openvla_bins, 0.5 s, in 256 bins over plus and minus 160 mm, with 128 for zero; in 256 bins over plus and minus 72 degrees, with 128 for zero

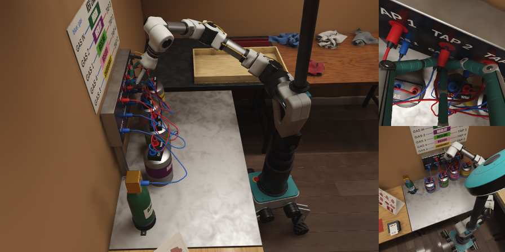R -261 -182 1324, -51 62 60, 10 -65 76, 10, tips 0 -15 199, 6 9 197, -6 7 197. Base. Camera 1181, -2 -71 -70

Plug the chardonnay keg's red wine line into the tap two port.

116 129 130 128 125 133 43 128 131 127 125 126 126 131 126 126 128 128 128
